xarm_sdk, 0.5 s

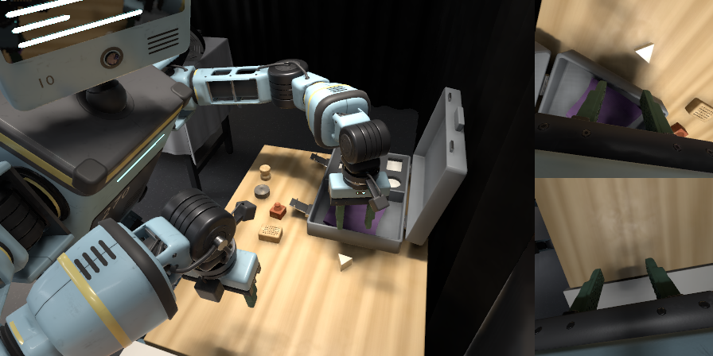R 456 -192 138, 0 18 -98, 100 1 0, 61. L 617 78 81, -1 0 -100, -95 -32 1, 49. Base. Camera 661 -493 667, -30 72 -63, 94 33 -7
right.set_servo_cartesian([456.1, -192.0, 138.0, -179.9, -10.7, 90.6])
right.set_gripper_position(468)
left.set_servo_cartesian([617.4, 78.0, 81.1, 179.7, 0.1, -71.5])
left.set_gripper_position(380)
base.move(0.0, 0.0, 0.0)

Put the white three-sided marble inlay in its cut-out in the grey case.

right.set_servo_cartesian([456.2, -191.8, 138.0, -180.0, -10.6, 90.7])
left.set_servo_cartesian([617.2, 22.4, 73.4, 179.6, -0.1, -68.1])
base.move(0.0, 0.1, 0.0)
